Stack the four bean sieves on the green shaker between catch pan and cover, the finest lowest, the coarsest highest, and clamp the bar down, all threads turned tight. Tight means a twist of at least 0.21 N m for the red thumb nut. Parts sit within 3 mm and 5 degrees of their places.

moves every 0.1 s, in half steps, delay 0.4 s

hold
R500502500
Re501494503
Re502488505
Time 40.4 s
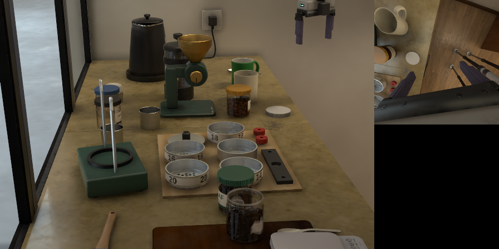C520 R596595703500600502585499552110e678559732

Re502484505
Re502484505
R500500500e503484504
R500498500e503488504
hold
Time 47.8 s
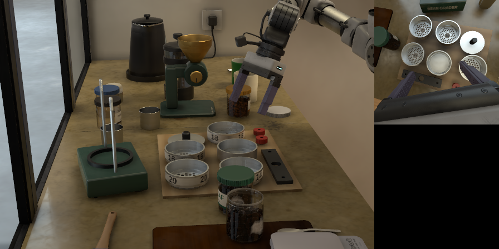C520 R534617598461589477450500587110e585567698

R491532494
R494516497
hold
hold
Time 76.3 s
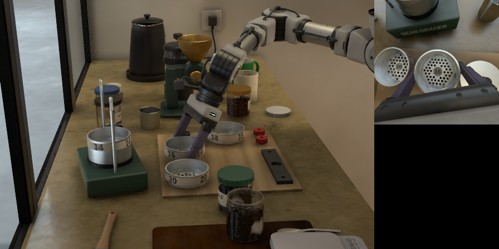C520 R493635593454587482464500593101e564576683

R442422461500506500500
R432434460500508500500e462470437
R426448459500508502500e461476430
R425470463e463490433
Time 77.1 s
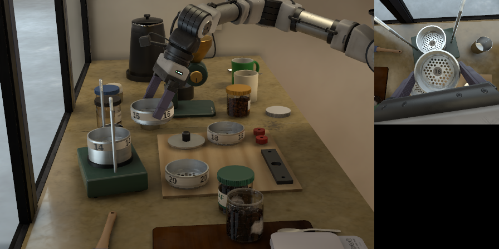C520 R472607580453587486471500596101e551564662

hold
hold
hold
hold
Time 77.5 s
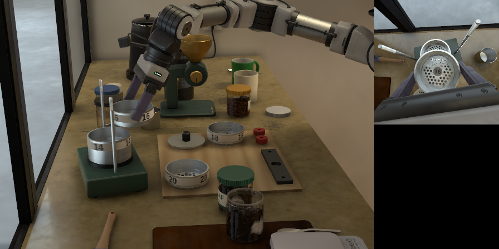C520 R463607577452587486472500596101e547565655

R487502496502500500500
R471504491
R456506486
R448506485
R455510488
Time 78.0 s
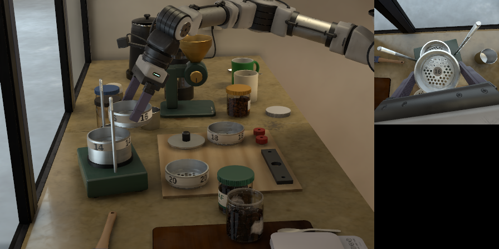C520 R462607577452587486472500596101e547566655

R467512492e491506472
R483516495
R492516497
R496518499
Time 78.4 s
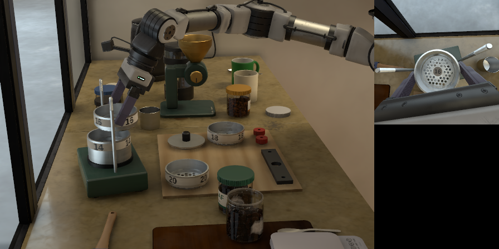C520 R452609574453587487472500596101e543569646

R498518500
R500520500
R502518500
hold
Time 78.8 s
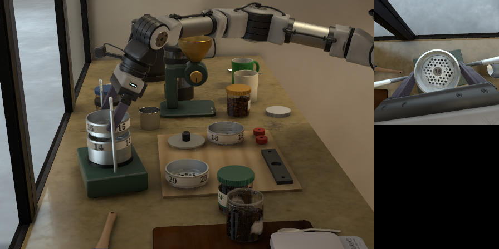C520 R450612573452587487472500596101e542570644

hold
R500504500
hold
R500504500502500498510
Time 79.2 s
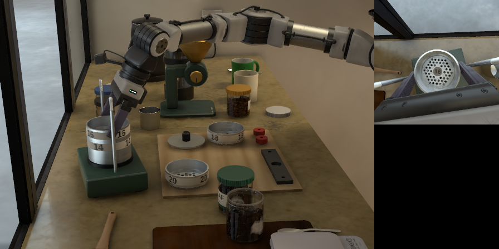C520 R450615573452587486472500596101e542572645

hold
hold
hold
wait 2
R502498502
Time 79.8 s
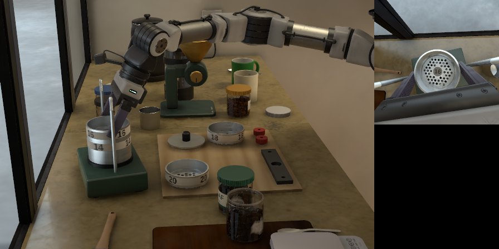C520 R450615573452587486472500596101e542572644

R508486503
R517474507
R539468519e517476542
R559470533500502500500e527470564
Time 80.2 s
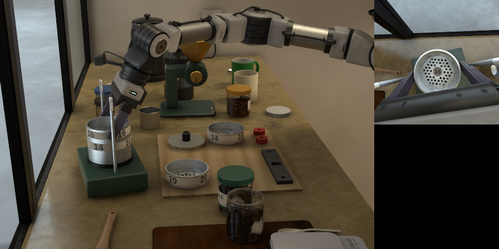C520 R450616573453587487472500596110e542572644

R578486550500506500500e536476582
R589506562500510498500e545482589
R594518567500512498500e551486590
R594522567499514496500e553488582
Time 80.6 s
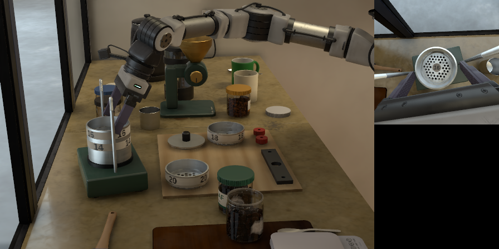C520 R456611576452587487473499596110e546567652

R596524568499514496500
R594526567501514496500
R594530567500514498500
R592532567501516496500e564498566
